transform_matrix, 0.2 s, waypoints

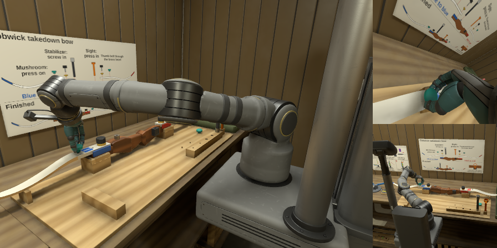R 583 228 114, 0 0 -100, 62 -78 0, 24, tips 11 21 104, 20 57 105, 6 57 105. Base. Camera -30 577 388, 50 -82 -29, -85 -53 3
matrix: 0.784 0.621 0.002 0.583 0.621 -0.784 0.003 0.228 0.003 -0.001 -1.000 0.114; gripper: 0.024; thumb: 0.011 0.021 0.104; index: 0.020 0.057 0.105; middle: 0.006 0.057 0.105
base: 0.000 0.000 0.000

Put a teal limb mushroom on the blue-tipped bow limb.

matrix: 0.791 0.612 0.006 0.584 0.612 -0.791 0.000 0.228 0.005 0.003 -1.000 0.112; gripper: 0.026; thumb: 0.012 0.019 0.104; index: 0.020 0.058 0.105; middle: 0.005 0.059 0.105
base: 0.001 0.001 0.001
